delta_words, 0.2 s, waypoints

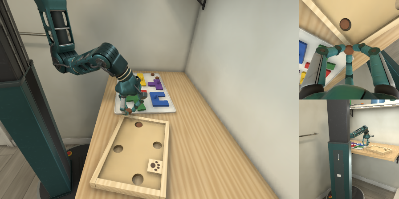R -57 387 487, 1 100 1, -98 1 -22, 23, tips 0 -20 152, 17 10 152, -16 9 152. Base. Camera 1319, 5 56 83, 100 -9 0

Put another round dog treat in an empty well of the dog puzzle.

R left 2 near 55 tipnear 1 cw 7 close 15t500510496i486492493m513492493 B500500500
